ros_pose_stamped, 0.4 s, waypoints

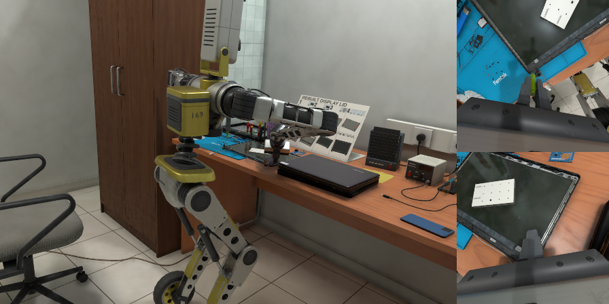R 407 46 772, 38 51 -78, 79 -61 -2, 0. L 302 318 868, -1 3 -100, -59 -80 -2, 10. Base. Camera -671 -1324 1320, 49 82 -29, 86 -50 4
right_pose: {position: {x: 0.4066, y: 0.0459, z: 0.7718}, orientation: {x: -0.848, y: -0.411, z: -0.296, w: 0.154}}
right_gripper: {position: 0.0000}
left_pose: {position: {x: 0.3016, y: 0.3178, z: 0.8677}, orientation: {x: -0.950, y: 0.313, z: 0.007, w: 0.011}}
left_gripper: {position: 0.0102}
base: {forward: 0.0000, left: 0.0000, turn_left: 0.000}

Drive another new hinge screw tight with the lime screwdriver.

right_pose: {position: {x: 0.4063, y: 0.0463, z: 0.7699}, orientation: {x: -0.849, y: -0.411, z: -0.294, w: 0.154}}
left_pose: {position: {x: 0.3015, y: 0.3186, z: 0.8709}, orientation: {x: -0.999, y: 0.048, z: 0.005, w: 0.014}}
left_gripper: {position: 0.0002}
base: {forward: -0.0001, left: 0.0000, turn_left: 0.000}
